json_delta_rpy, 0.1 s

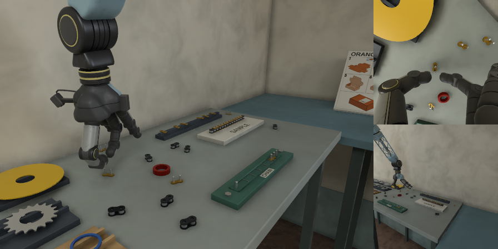R 736 231 902, 5 -7 -100, 54 -84 9, 17, tips 0 -21 158, 30 125 157, 0 19 160, -30 122 159. Camera 221 524 1159, 65 -70 -30, -74 -68 0

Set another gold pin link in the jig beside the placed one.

{"arm": {"position": {"x": 0.7, "y": -0.3, "z": -1.6}}}
